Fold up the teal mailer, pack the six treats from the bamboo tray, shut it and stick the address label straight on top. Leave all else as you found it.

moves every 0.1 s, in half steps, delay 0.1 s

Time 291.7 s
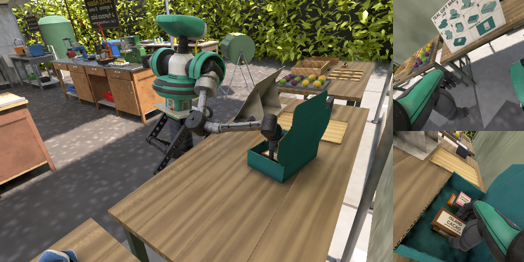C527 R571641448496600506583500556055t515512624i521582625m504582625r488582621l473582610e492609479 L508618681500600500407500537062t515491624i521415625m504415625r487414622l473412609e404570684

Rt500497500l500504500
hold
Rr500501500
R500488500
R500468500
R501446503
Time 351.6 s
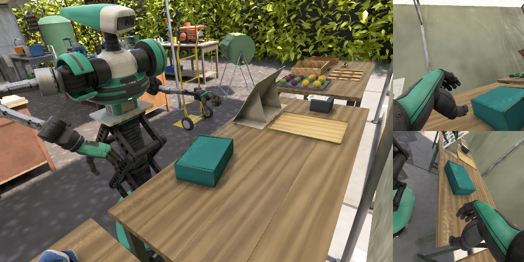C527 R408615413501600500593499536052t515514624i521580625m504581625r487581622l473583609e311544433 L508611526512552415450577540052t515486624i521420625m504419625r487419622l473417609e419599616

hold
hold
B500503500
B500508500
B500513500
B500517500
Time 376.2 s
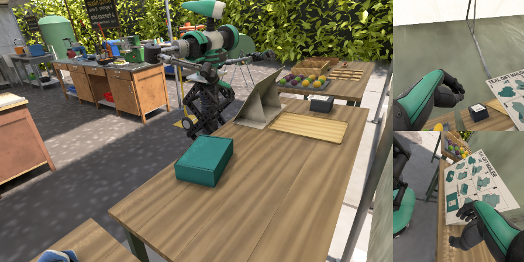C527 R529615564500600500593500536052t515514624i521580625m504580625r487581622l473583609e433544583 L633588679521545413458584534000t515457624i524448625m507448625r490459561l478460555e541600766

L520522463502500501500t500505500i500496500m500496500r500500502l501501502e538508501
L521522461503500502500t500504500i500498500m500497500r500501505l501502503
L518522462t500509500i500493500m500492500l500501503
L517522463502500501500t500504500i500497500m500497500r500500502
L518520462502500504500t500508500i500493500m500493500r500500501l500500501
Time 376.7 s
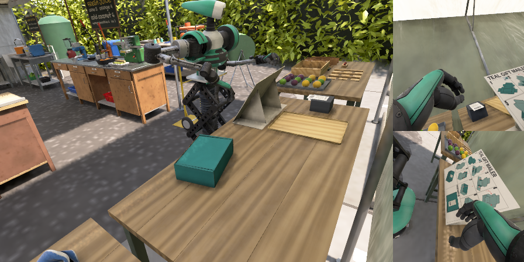C527 R529615564500600500593500536052t515514624i521580625m504580625r487581622l473583609e433544583 L638595668520546413458584535006t515463624i524443625m506442625r490460565l479461559e552603764

L518520462t500503500i500497500m500498500
L518520462502500501500t500508500i500492500m500493500
L518520462502500501500t500503500i500497500m500498500
L518522462503500502500t500507500i500493500m500493500
L520522460t500503500i500498500m500497500e539506488
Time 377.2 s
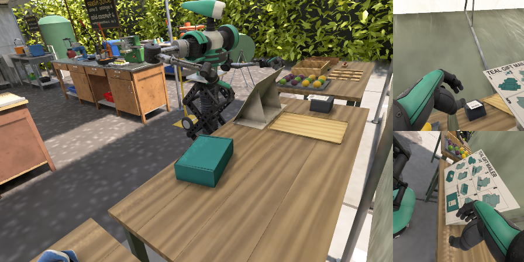C527 R529615564500600500593500536052t515514624i521580625m504580625r487581622l473583609e433544583 L642600658519547414456582536021t515471624i524435625m506436625r490460566l479461559e560606761

L522524457502500501500t500507500i500493500m500492500e541508482
L525528452501500503500t500502500i500498500m500498500
L534536439502498504500t500507500i500493500m500493500
L541544424503498502500t500503500i500497500m500498500
L545550419503500502500t500504500i500496500m500497500
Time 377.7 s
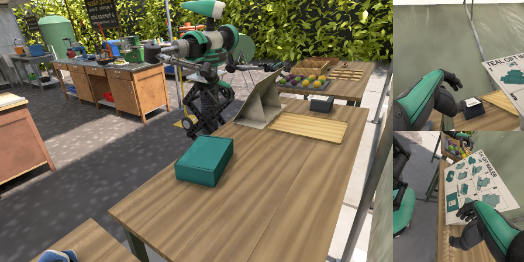C527 R529615564500600500593500536052t515514624i521580625m504580625r487581622l473583609e433544583 L649608645517549415454581537034t515477624i524429625m506428625r490460566l479461559e572610753

L545550419t500499500i500502500m500502500
L542546427t501495500i500502500
L536542435502498501500t500498500i500501500e529510425
L535542437
L535544437499498497500t500496500i500502500m500502500r500500499
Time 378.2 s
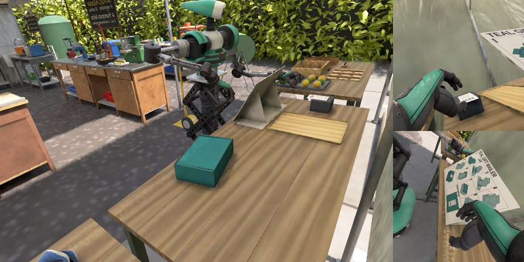C527 R529615564500600500593500536052t515514624i521580625m504580625r487581622l473583609e433544583 L662622622517551416453579539034t515477624i524428625m506428625r490460566l479461559e583615726

L534550436497500493500t500499500i500501500r500499500
L529552435496500492500m500501500
L525538442496498495500t500495499i500503500m500503499r500500499l500499499
L522522450498498496500t500501500i500499500m500500501r500500501l500499500
L523508462t500496500i500502500m500502500r500500499
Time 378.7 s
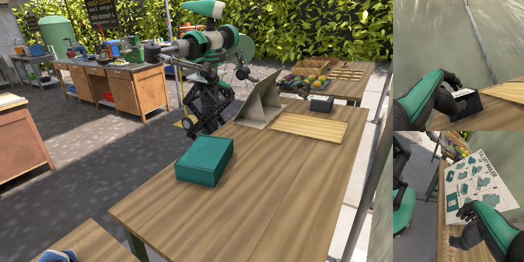C527 R529615564500600500593500536052t515514624i521580625m504580625r487581622l473583609e433544583 L669633606518547414456583536030t515475624i524429625m506430625r490459565l479461559e585614704

L521502473t500502500m500500501r500500501
L513500487t500498500m500502499
Lt500502500m500499500
hold
Lm500499500
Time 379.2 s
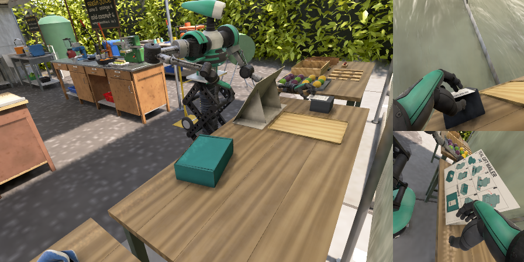C527 R529615564500600500593500536052t515514624i521580625m504580625r487581622l473583609e433544583 L673634600519547414457583535027t515473624i524431625m506432625r490460566l478460559e590609696

Lt500499500i500502500m500503500
Li499500500m500501500
Lt501494499i499502500m500503499r500500498l501500499
Lt500501500i500499500m500500501r499500500l501501500
Lt500498500i500502500m500502500r500500499
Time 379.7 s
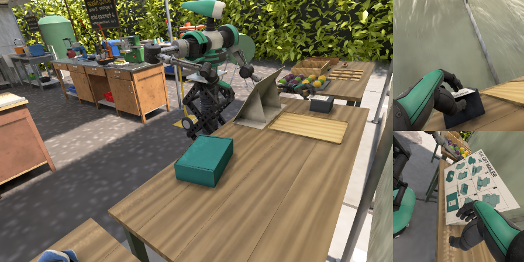C527 R529615564500600500593500536052t515514624i521580625m504580625r487581622l473583609e433544583 L673634600519547414457583535025t515472624i523432625m506433625r490460565l479461559e590609696

Lt500501501i501501500m500501500r500500501l500500501
Lt500498500i500501500m500502499
Lt500493499i500503500m500504499r500500498l500499498
Lt500498500m500502500r500500501l500501500
Lt500499500i500501500r500500501l500501500
Lt500502501i500501500m500500501r500500501l500500501
Lt500499500m500501500
Lt500493498i500503499m500503499r500500497l500499498
Lt500497500i500504500m500503500r499500500l501500500
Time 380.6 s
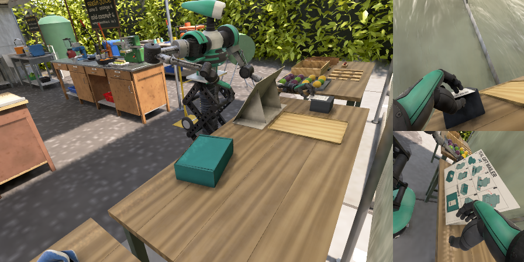C527 R529615564500600500593500536052t515514624i521580625m504580625r487581622l473583609e433544583 L673634600519547414457583535018t515469624i523436625m506437625r490460566l478461559e590609696

Li500500501m500501500r500500501
Lt500496499i500501499m500502499r500500499l501500500
Lt500502500i501500500m500500501r500500501l500500501
Lt500497500i500503500m500502500r500500499l499500500
Lt501494499i499504500m500504499r500499498l500500498
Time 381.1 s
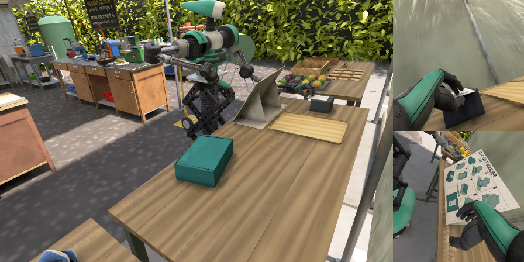C527 R529615564500600500593500536052t515514624i521580625m504580625r487581622l473583609e433544583 L673634600519547414457583535011t515465623i524439625m506440625r490460566l479461559e590609696

Lt500503501i500499500m499500500r500500501l500500501
Lt499503501i500501500m500499500l501500501
Lt500501500m500501500r500500501
Lt501493498i499504499m500503499r500500498l500500499
Lt501488496i499505498m500505498r500500497l500500497
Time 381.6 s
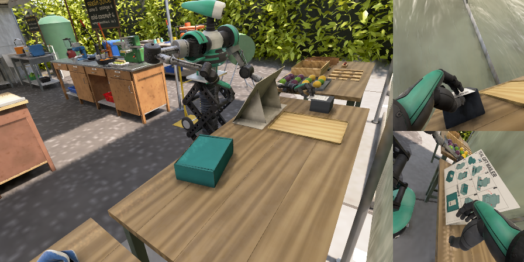C527 R529615564500600500593500536052t515514624i521580625m504580625r487581622l473583609e433544583 L673634600519547414457583535010t515465624i524441625m506440625r490460566l479461559e590609696

Lt501492498i500503499r500500497l501500497
Lr500500497
Lt500496499i500501500m499506498r500500497l501499498
Li499502499r500500497l500500498
Lt500495498i499503499m499507497r500500497l500500498
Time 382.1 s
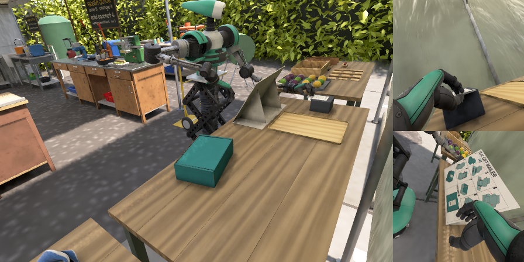C527 R529615564501600500593500536052t515514624i521580625m504580625r487581622l473583609e433544583 L673634600519547414457583535000t516458622i523445624m506441625r490460562l479461556e590609696

L502500501r500499497l500500498
L503498499i500502500l500499498
L503498499r500499498l500499498
L502496501
Lt500494498m500506498r500499499l500499499
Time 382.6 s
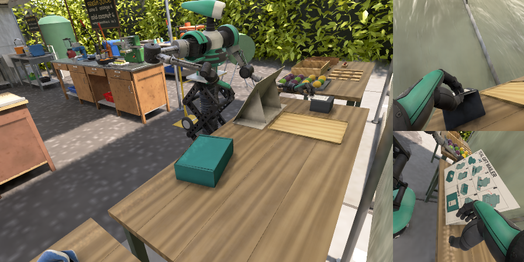C527 R529615564501600500593500536052t515514624i521580625m504580625r487581622l473583609e433544583 L673633600519547414457583535000t516458622i523446624m506442625r490459558l479460552e590609696

Ll500499499
Lt500498500i500501500m500503499r499499499
Lr499499499
Lm500504499
L502492497t500496499r500499499
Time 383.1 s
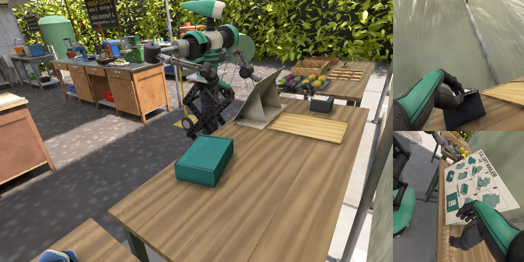C527 R529615564501600500593500536052t515514624i521580625m504580625r487581622l473583609e433544583 L673633600519547414457583536000t516459623i523446624m506443625r490458556l478458551e590610696

L505484496
L506478494t500495498i500502499
L506474494t500496499
L505472496i499504499
L505472496m500501500
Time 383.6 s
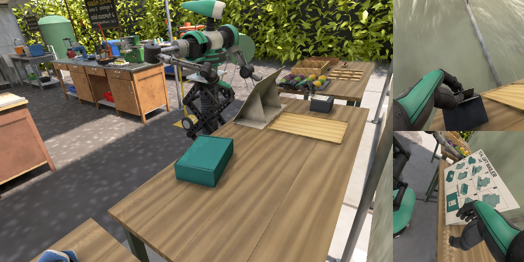C527 R529615564500600500593500536052t515514624i521580625m504580625r487581622l473583609e433544583 L674629599519547414457583535000t516458623i523445624m506445624r490457556l478458551e590609697

L506468494e512496511
L508466496t500495499
L507464500t500495498m500502499
L504462501
L501458506t500494498i500504499m500503499
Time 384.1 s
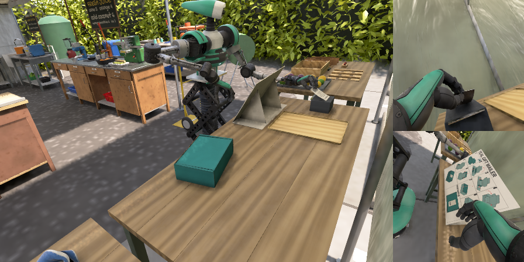C527 R529615564500600500593500536052t515514624i521580625m504580625r487581622l473583609e433544583 L676619598519547414457583536000t516458623i523446625m506445625r490457556l478458551e594609700

L499454509
L499452512
L498452513
L496470509
L498490503499502502500
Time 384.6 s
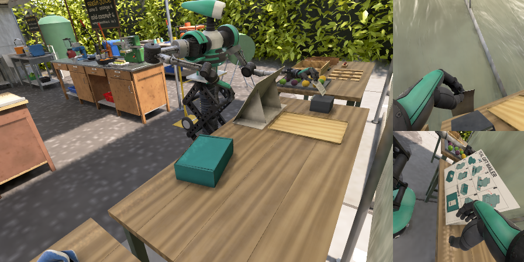C527 R529615564500600500593500536052t515514624i521580625m504580625r487581622l473583609e433544583 L676607600520547414457583536000t516458623i524447625m506445625r490457556l478458551e597608708

hold
hold
Lt501494498i499505498
hold
L498498499
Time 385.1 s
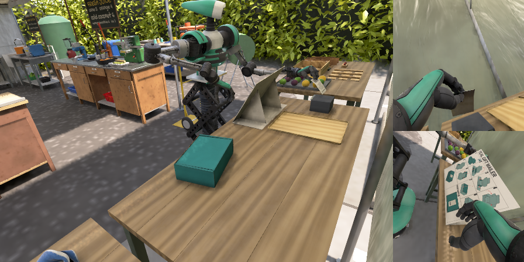C527 R529615564500600500593500536052t515514624i521580625m504580625r487581622l473583609e433544583 L676607601519547414457583536000t516458623i524447625m506445625r490457556l478458551e597608708

hold
hold
hold
L488492535
L477482569e493510585
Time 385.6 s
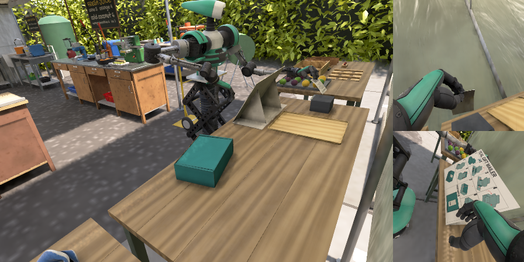C527 R529615564500600500593500536052t515514624i521580625m504580625r487581622l473583609e433544583 L675606601519547414457583536000t516458623i524447625m506445625r490457556l478458551e597608708

L471478582e492506598
L472476580t501491497i498506498e486500592
L471478579t502490497m500504499e481496586
L468478580t502490496i498506497e475494584
L464478582t502489496i499507497e467492581
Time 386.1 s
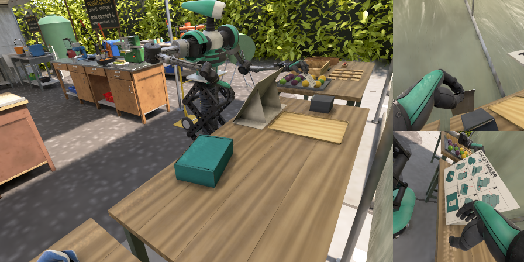C527 R529615564501600500593500536052t515514624i521580625m504580625r487581622l473583609e433544583 L667600625519547414457583536000t516458624i523447625m507445626r490457556l478458551e592609737

L460478584498500499500m499504498e457490577
L455478585
L449480584
L446480584498500499500
L444480583
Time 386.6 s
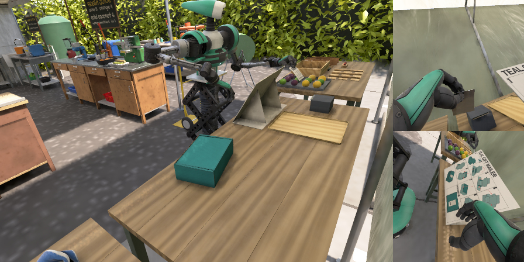C527 R529615564500600500593500536052t515514624i521580625m504580625r487581622l473583609e433544583 L656595646520547414457583535000t516457623i524447625m506445625r490457556l478458551e581606753

L444480583e412490542
L445480586498502499500e407488534
L445480586e402486523
L443480585498500499500e399484514
L443480585497500498500e398482504
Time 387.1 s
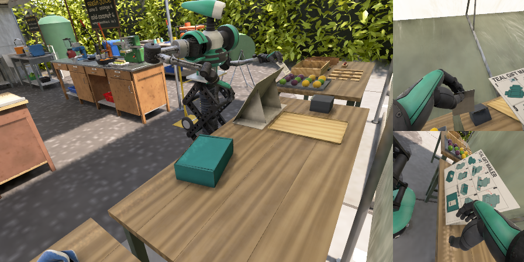C527 R529615564501600500593500536052t515514624i521580625m504580625r487581622l473583609e433544583 L639589671521546413458584534000t516457623i524447625m506445625r490457556l478458551e551602765

L447482578
L468488548
L490496518i498508497
Lt502491497i498507497m500503499
L502502501500500500500t501493498i499505498m500502500
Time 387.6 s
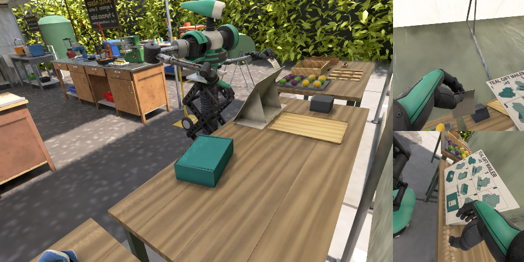C527 R529615564501600500593500536052t515514624i521580625m504580625r487581622l473583609e433544583 L632587682521544413459585533000t516458623i523447625m506445625r490457556l478458551e538599765

Li499505498
Lm500502499
Lm500503498 B500499500
B499496501
B498493501
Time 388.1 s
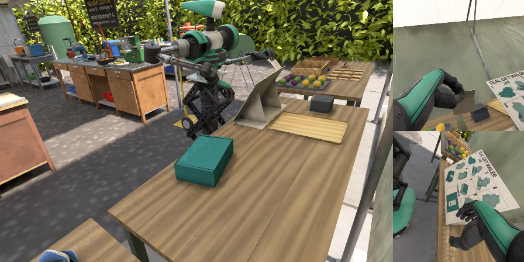C527 R529615564500600500593500536052t515514624i521580625m504580625r487581622l473583609e433544583 L632587682521544413459585533000t516458624i523447625m507445626r490457556l478458551e538599765

B498490501
B497487502
B497484503
B496482503
B495479503
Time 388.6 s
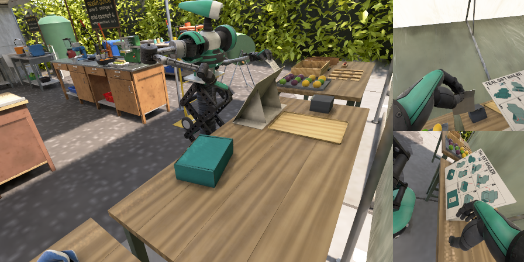C527 R525615559500600500593500537052t515514624i521580625m504580625r487581622l473583609e429544578 L626587679522544413458585533000t516458624i523447625m507445626r490457556l478458551e533599761

B495477504
B495474505
B494471505
B493469505
L498498499 B493467506
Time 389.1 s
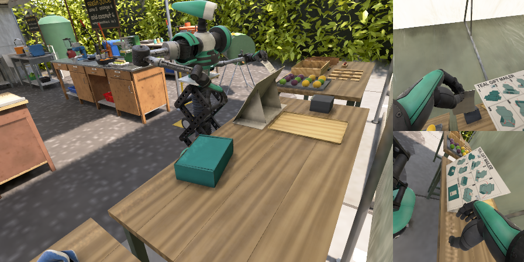C527 R514615549500600500592500539052t515514624i521580625m504580625r487581622l473583609e418544566 L614587670523544414458585532000t516458624i523447625m507445626r490457556l478458551e518599750

B493464506
B492462506
B491460507
B491458507
B491457507
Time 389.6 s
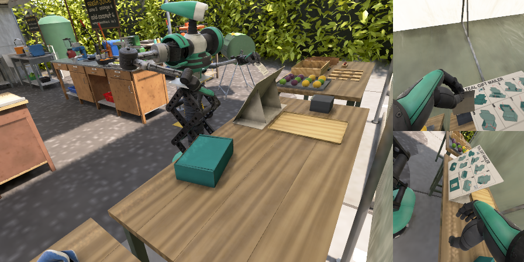C527 R502615537500600500591500541052t515514624i521580625m504580625r487581622l473583609e407544553 L599587661525544414457585531000t516458624i523447625m507445626r490457556l478458551e503599740

B491455508
B490453508
Lt502493497m500502499 B490452508
B490451508
B489450508
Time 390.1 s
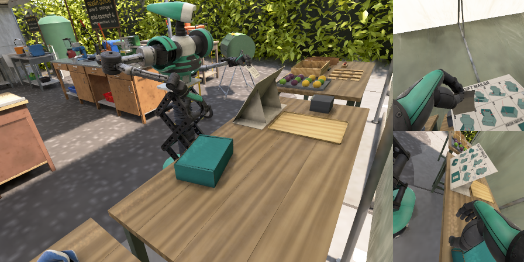C527 R485615518501600500590500544052t515514624i521580625m504580625r487581622l473583609e388544529 L578587645528544415456585530000t516458624i523447625m507445626r490457556l478458551e477599719

B489450509
B489449509
B489448509
B489447509
B489447509
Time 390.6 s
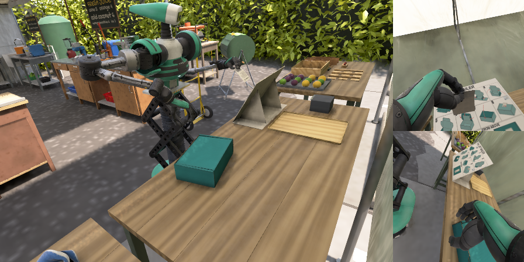C527 R468615499501600500588500547052t515514624i521580625m504580625r487581622l473583609e370544507 L556587629531544416455585528000t516458623i523447625m507445626r490457556l478458551e454599700

B489447509
B489447509
B489447509
B489448508
B489448508
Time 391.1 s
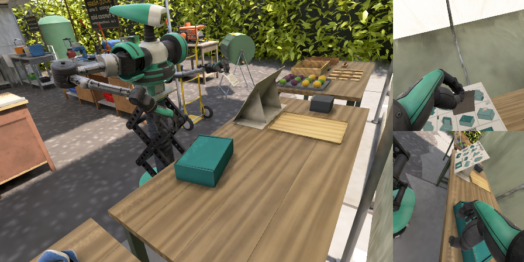C527 R451615478501600500587500550052t515514624i521580625m504580625r487581622l473583609e354544483 L535587611534544417454585527000t516458623i523447625m507445626r490457556l478458551e430599679

B489449509
B490450509
B490451508
B490452508
B490454508
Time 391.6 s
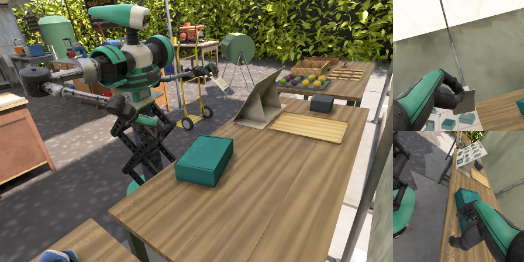C527 R438615461501600500585500552052t515514624i521580625m504580625r487581622l473583609e341544464 L518587595536544418453585525000t516458623i523447625m507445626r490457556l478458551e413599662

B490455508
B491456507
B491458507
B491460507
B492462506
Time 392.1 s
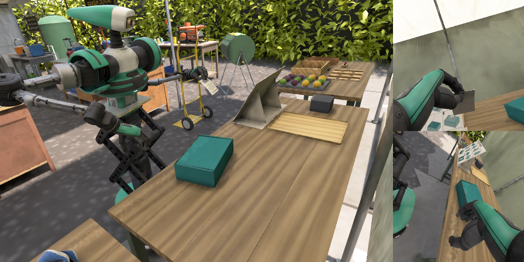C527 R424615441501600500584500555052t515514624i521580625m504580625r487581622l473583609e326544440 L500587579539545419453585524000t516458623i523447625m507445626r490457556l478458551e391599640

B493464506
B493466506
B493469505
B494471505
B494473505
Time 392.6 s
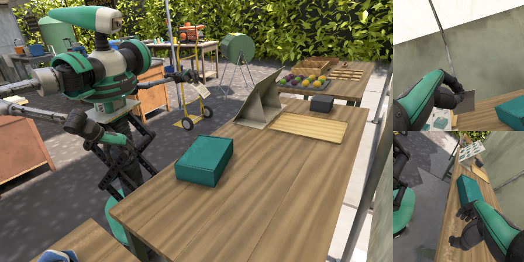C527 R415615428501600500582500557052t515514624i521580625m504580625r487581622l473583609e317544424 L488587566540544420452585523000t516458623i523447625m507445626r490457556l478458551e378599625

B495476504
B496479503
B496482503
B496484503
B497487502
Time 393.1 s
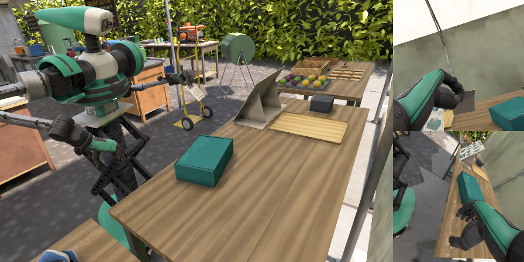C527 R409615419501600500582500558052t515514624i521580625m504580625r487581622l473583609e311544414 L480587559542545421452585522000t516458623i523447625m507445626r490457556l478458551e369599616

B498490502
B498493501
B499495501
hold
hold
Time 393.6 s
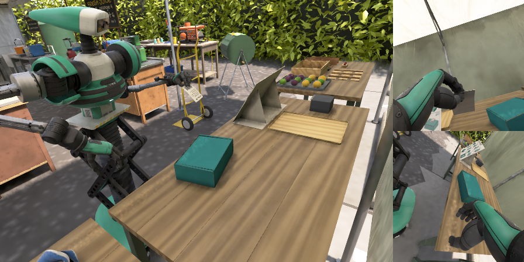C527 R408615416501600500581500558052t515514624i521580625m504580625r487581622l473583609e310544411 L478587557542544421452585522000t516458623i523447625m507445626r490457556l478458551e367599614

hold
hold
hold
R506500499 L500500493t503493497
R537498503500498500500t500503500i500499500m500499500r500498500l500499500 L503506456499498502500
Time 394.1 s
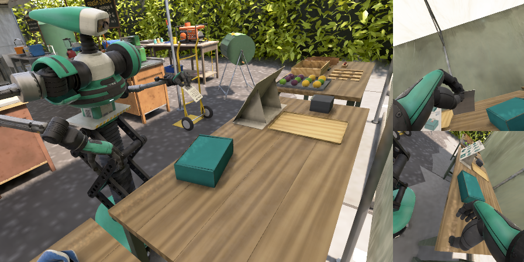C527 R408615416501600500581500558052t515514624i521580625m504580625r487581622l473583609e310544411 L478587556542544421452585522000t516458623i523447625m507445626r490457556l478458551e367599614

R568498507500496500500t500509500i500496500m500498500r500497500l500497500 L507512418
R584498508501494498500t500503500i500499500m500499500 L509514400498496503500e529510507
R585498507501494498500t501511499i500494500m500496500r500497500l500497500 L509514397498496503500t503491497i498506497m499503499e539508514
R584496508501496498500t500498500i500499500m500498500l500499500 L505514400498496503500t503489497e553508519
R584496508501496498500t500504500i500497500r500497500l500498500 L503514399498496503500i498507497e576504530
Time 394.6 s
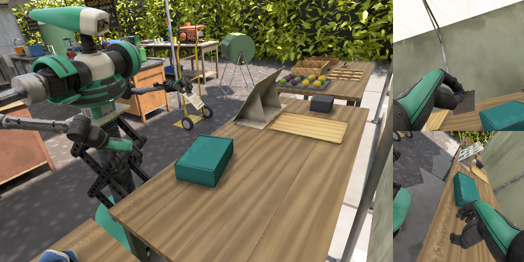C527 R429615418501600501579499562038t516523624i521575625m504577625r487577622l473579609e330549402 L480591531543544421449584519000t517458623i523447624m506445626r490457556l478458551e377602616

R584496508499496497500t499496500i500500501m500498500 L504514397496496502500m500504498e613490547
R584496508499496497500t500499500i500498500m500497500r500497500l500498500 L506514398e647476551
R584498508501494498500t500501500m500499500l500498500 L507516401499496502500t502490496e645486518
R582498507501494498500t501510499i500495499m500498500r500497500l500497500 L508520402499496504500e613514472
R582496507499496497500t500501500i500499500m500499500 L507520401499496504500e579536440
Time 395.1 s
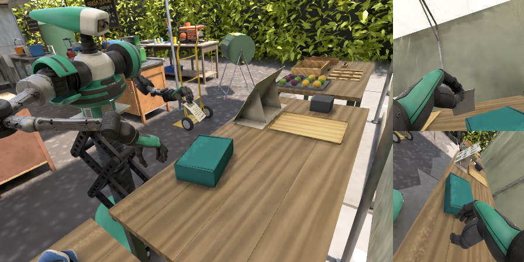C527 R452614420501600502575497566035t515524624i521572625m504575625r487573622l473576609e352554399 L482595503545543421447583515000t517457624i523446625m507445626r490457556l478458551e409602620

R582496507499496497500t500509498i500494499m500496499r500498500l500497500 L506516398e556544420
R582496507499496497500t499497501i500499501m500498500 L508516399499498502500
R584496508499496497500t500502500i500499500m500499500r500497500l500497500 L512520400498498503500
R584498508501494498500t501513497i499493498m500496499r500498500 L520526402
R582498507501494498500t500500501i500498500m500496500r500497500l500497500 L527530407499498502500
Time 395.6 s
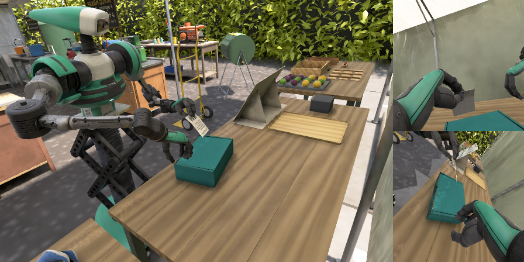C527 R475613422502600503572496569025t515530623i521567625m504571625r487570622l472572609e376557403 L485601476546542422444582512000t517457624i523446625m507445626r490457556l478458551e419613595

R582496507499496497500t500503500i500497500m500499500e582502539 L535538413
R578496506499496497500t499493502i500502501m500500501e579498544 L536540421
R548496504m500499501 L524526451
R515498503
Lt501492497i499507497m500502499
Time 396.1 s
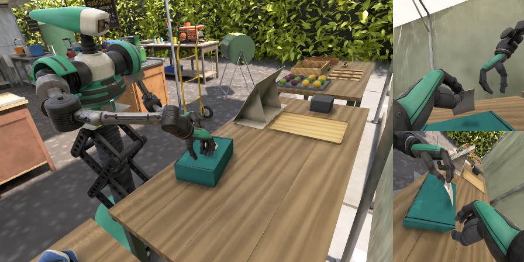C527 R491613423503600504570495571025t515528624i521566625m504568626r487568622l472570609e392558412 L492608460546542422444582511000t517457624i523446625m507445626r490457556l478458551e421617577

Lt501494498i499506498
hold
hold
R503502499 L503502499
L504500501
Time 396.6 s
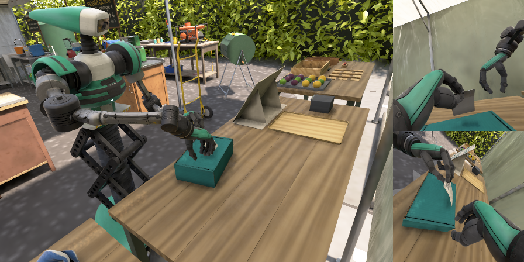C527 R491613423503600504570495571026t515527624i521567625m504568626r487568622l472570609e392558411 L491608460546542422444582511000t516458624i523447625m507445626r490457556l478458551e421617577

hold
hold
hold
R508506513t500501500i500499501m500498500r500499500l500499500 L501516498501500498500
R515512527t500502500m500497500r500497500l500497500 L502530497
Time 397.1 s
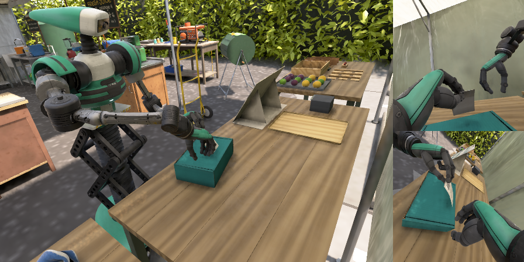C527 R491613424504600504570495571026t515527624i521567625m504567626r487568622l472570609e392558412 L492608460546542422444582511000t516458624i523447625m507445626r490457556l478458551e421617577

R519514537t501505499i500499499m500498499 L501532498501498498500
R519512537t501511497i500495498m500496498r500497500l500497500 L496530502502498497500
R519512537t500501500i500497500m500499500 L488530507501500496500
R518512538t501506498i500494499m500498499r500497500l500497500 L483526508498500496500
R520512542t500496502i500501501m500500501r500498500l500498500 L484526506498500496500
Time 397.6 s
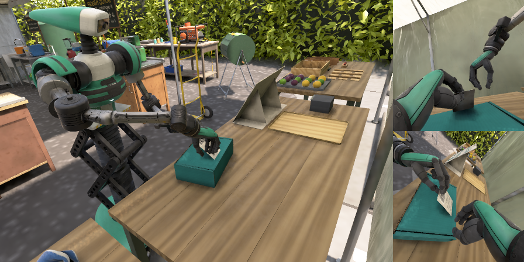C527 R497617434503600504570495571014t515534623i521562625m504563625r487563622l472565609e397560416 L490618461548541423446584511000t516458624i523447625m507445626r490457556l478458551e419617578

R519512544t500501500i500499500r500498500l500498500 L487524505499500494500
R518508548t501512496i500494498m500496499e518498517 L488524507499500494500
R517504550t500501500i500498500m500496500r500498500l500498500e518496517 L487524505498500496500
R517502550t500504499i500498499m500498499e517498518 L487520505498500496500
R514504548t499493503i500503502m500500501e515500517 L489518505498500496500
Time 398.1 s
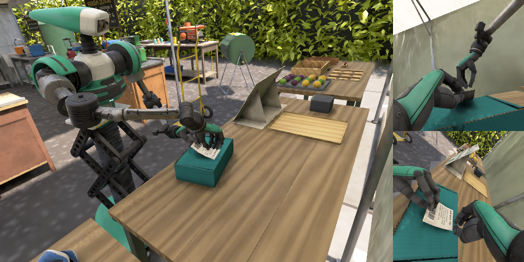C527 R501619446503600504570495571006t516539622i521558624m504560625r487561622l472563609e402560420 L487624462550538422450586510000t516458624i523447625m507445626r490457556l478458551e421616580

R507502529t500503499i500498499m500499499 L493512503
R503500509t502515494i500492497m500495498
R500500500t500497501i500500501m500500501
Ri500504502
hold
